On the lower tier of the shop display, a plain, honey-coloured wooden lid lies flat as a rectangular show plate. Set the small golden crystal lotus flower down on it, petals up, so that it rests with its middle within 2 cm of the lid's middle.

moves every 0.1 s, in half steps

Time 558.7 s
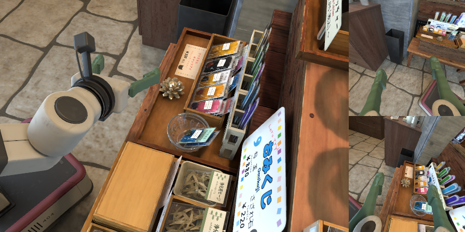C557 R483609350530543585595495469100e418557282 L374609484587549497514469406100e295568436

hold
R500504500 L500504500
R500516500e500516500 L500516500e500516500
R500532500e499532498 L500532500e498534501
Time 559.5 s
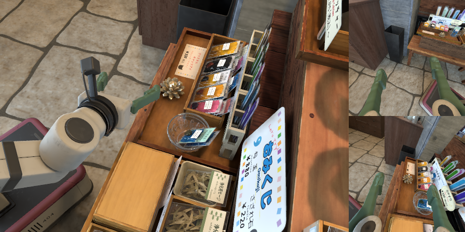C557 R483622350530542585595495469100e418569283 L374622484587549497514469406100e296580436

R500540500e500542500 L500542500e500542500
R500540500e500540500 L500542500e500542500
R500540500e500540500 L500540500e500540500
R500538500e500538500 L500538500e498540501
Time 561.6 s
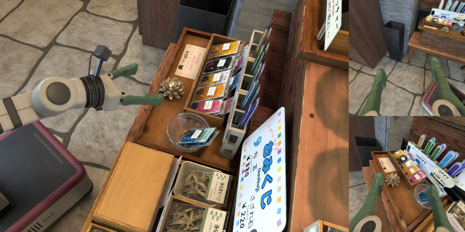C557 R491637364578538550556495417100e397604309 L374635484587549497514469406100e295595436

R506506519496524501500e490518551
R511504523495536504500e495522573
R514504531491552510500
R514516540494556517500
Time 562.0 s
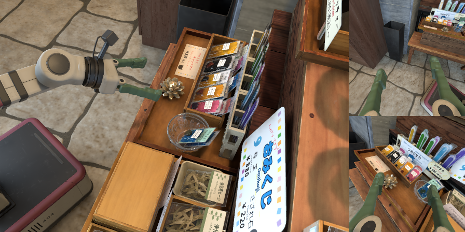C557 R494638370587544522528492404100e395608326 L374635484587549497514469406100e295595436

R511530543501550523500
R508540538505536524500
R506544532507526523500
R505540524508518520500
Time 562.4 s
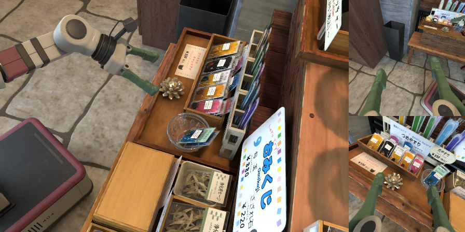C557 R495645378582557500502496400100e403610344 L374635484587549497514469406100e295595436

R502530516508512514500
R502518510504506509500
hold
hold
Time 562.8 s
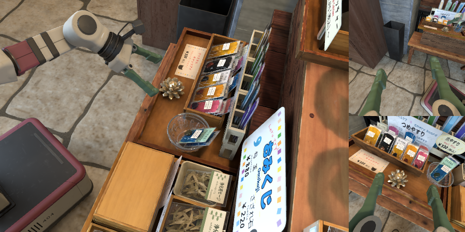C557 R496651382576564495494500400100e407610347 L374635484587549497514469406100e295595436

hold
hold
R509512507
R520526518
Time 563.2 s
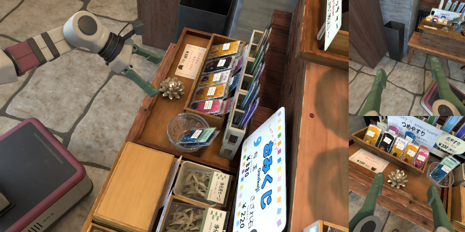C557 R496651382576564496494500400100e408610347 L374635484587549497514469406100e295595436

R529538523
R535548523
R535550516
R530548510
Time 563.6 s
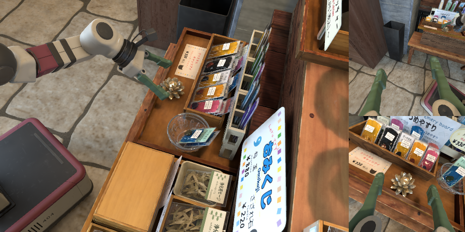C557 R503660386576564495494499400100e419609351 L374635484587549497514469406100e295595436

R526542505
R520536501
R515528500
R511518500
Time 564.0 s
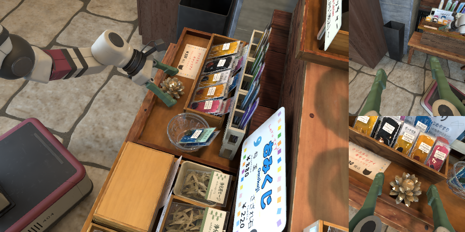C557 R509669387576564495494499400100e427607354 L374635484587549497514469406100e295595436

R504508500
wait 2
R500500500500500500465
L500500500
hold
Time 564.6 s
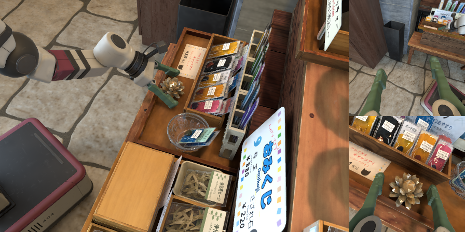C557 R509671387576564495494500400100e428607355 L374635484587549497514469406100e295595436

hold
hold
hold
hold
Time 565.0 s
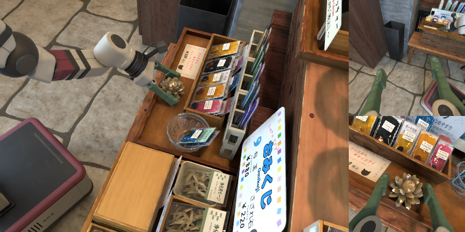C557 R509671387576564495494500400076e428607355 L374635484587549497514469406100e295595436

hold
hold
hold
hold
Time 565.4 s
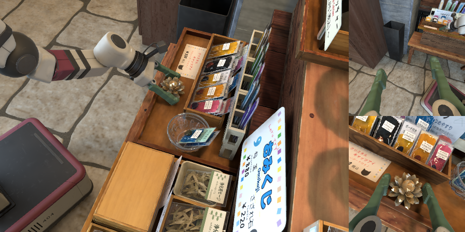C557 R509671387576564495494500400074e428607355 L374635484587549497514469406100e295595436

hold
hold
hold
R497484499
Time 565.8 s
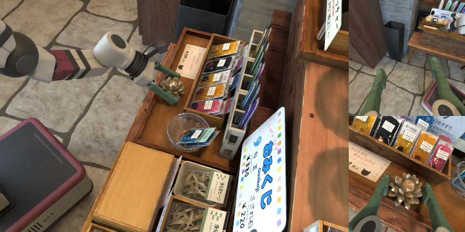C557 R509671387576564495494500400073e428607355 L374635484587549497514469406100e295595436

R495466498
R490448491
R486436482
R479432463500502500500
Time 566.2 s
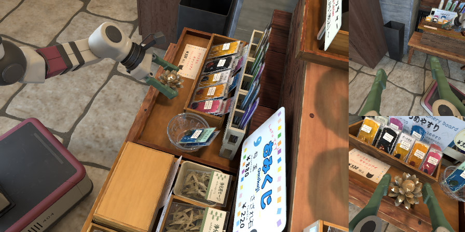C557 R507660385576565496495500400073e421609350 L374635484587549497514469406100e295595436

R473434444499504498500
R471444428499508498500
R470456415499510498500
R474470407499514498500
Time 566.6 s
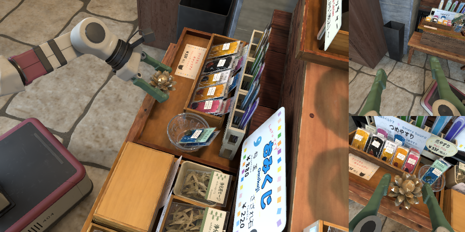C557 R502649373576565494491501400073e410611339 L374635484587549497514469406100e295595436

R475480405500516500500
R478486401498516501500
R479492399497516499500
R480500400499516498500
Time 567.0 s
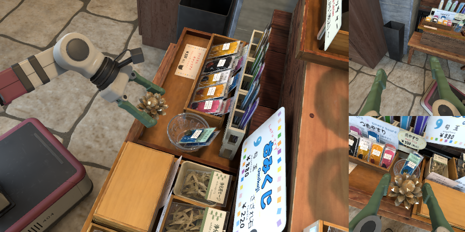C557 R496644352575565486481500402073e404609325 L374635484587549497514469406100e295595436

R480504400500516500500
R480510402498514501500
R485516407498510501500
R486520417500506500500
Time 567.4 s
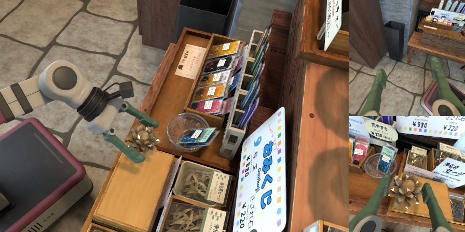C557 R492647327573565477470500405073e401604309 L374635484587549497514469406100e295595436

R488522427
R490524442
R491526456
R493524473
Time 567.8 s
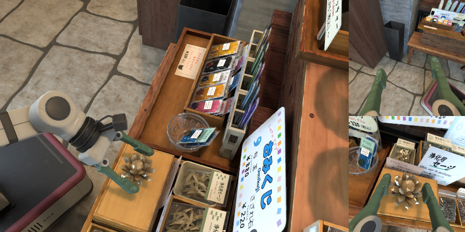C557 R490651315573565477469500405073e399599299 L374635484587549497514469406100e295595436

R498520484
R499512492
hold
hold
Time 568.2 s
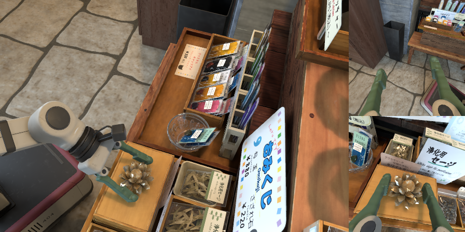C557 R489655312573565476469500405073e399598298 L374635484587549497514469406100e295595436

hold
R500502500
R500506500
R500508500
R500508500
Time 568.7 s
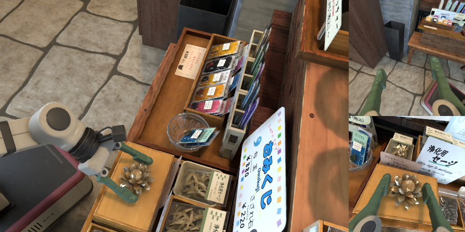C557 R489656312573564476469500405073e400599299 L374635484587549497514469406100e295595436

R500508500
R501510502
hold
R499500498
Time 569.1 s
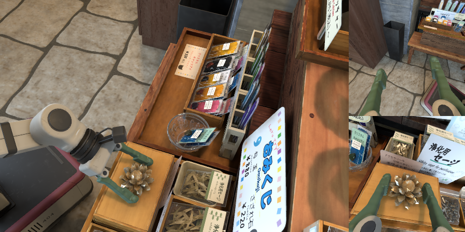C557 R489657312573564476469500405073e400599299 L373635484587549497514469406100e295595436

R499500498
hold
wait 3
R500500500500500500527
hold
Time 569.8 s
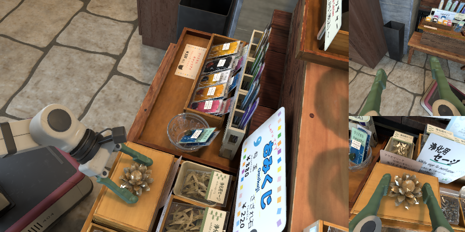C557 R489657312573564476469500405073e400599299 L374635484587549497514469406100e295595436

hold
hold
hold
hold
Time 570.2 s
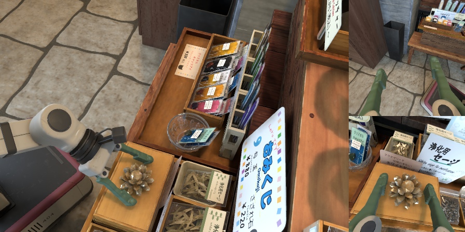C557 R489657312573564476469500405085e400599299 L374635484587549497514469406100e295595436

hold
hold
hold
hold
R491484504
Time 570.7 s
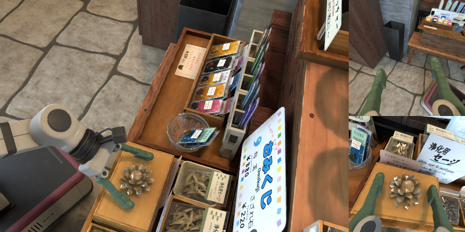C557 R489657312573565476469500405100e400599299 L374635484587549497514469406100e295595436

R479468506
R468454511
R460444514
R454442514
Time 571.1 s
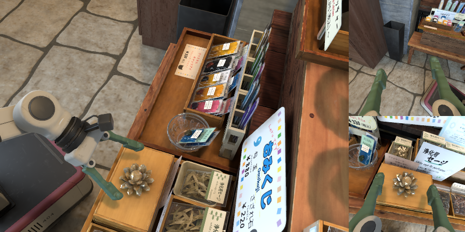C557 R482647314573565477469500405100e392597299 L374635484587549497514469406100e295595436

R452444515
R458452513
R468464511
R483480505
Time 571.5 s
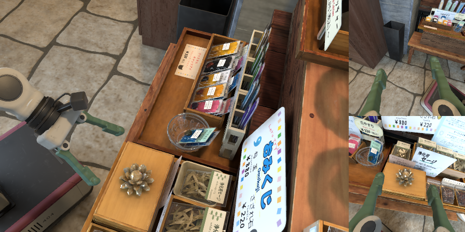C557 R473637317573564476469500405100e380595303 L374635484587549497514469406100e295595436

hold
hold
hold
hold
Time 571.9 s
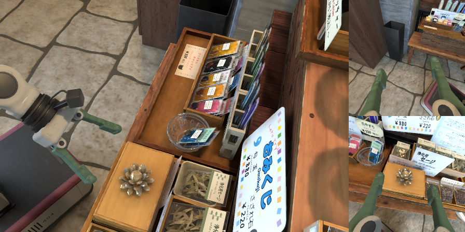C557 R473636317573564476469500405100e379595303 L374635484587549497514469406100e295595436

hold
hold
hold
hold
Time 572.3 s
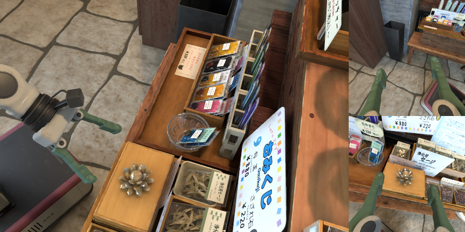C557 R473636317573564476469500405100e379595303 L374635484587549497514469406100e295595436

hold
hold
hold
hold
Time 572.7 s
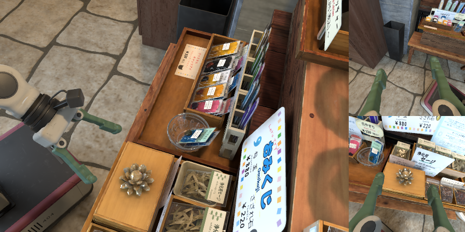C557 R473636317573564476469500405100e379595303 L374635484587549497514469406100e295595436

done
